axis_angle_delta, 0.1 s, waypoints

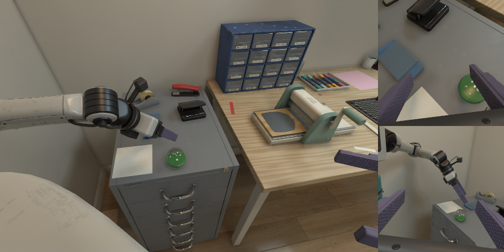R 396 -78 277, -21 98 -7, 98 21 -6, 128. L 448 377 113, 62 6 -78, 9 -100 -1, 102. Camera 139 47 533, 61 42 -67, 57 -82 0

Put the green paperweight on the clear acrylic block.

right position: 0.0 0.0 0.0
left position: -1.6 -2.4 -0.9; rotation: -0.03 0.05 -1.00 7.1
